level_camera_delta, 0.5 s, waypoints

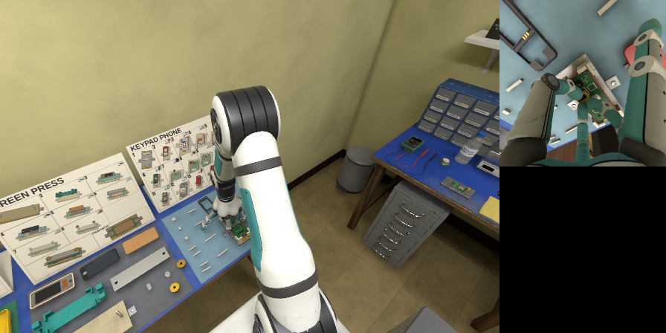R -78 818 557, 2 100 2, 62 0 -78, 12, tips 0 -14 133, 107 -35 135, 8 12 133, -8 11 133, -102 -33 138. Base. Camera 850, 0 69 73, 100 0 0

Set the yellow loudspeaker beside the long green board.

R499503499501502503488t500502499i500500500m499498498r501498499l500500500 B500500500
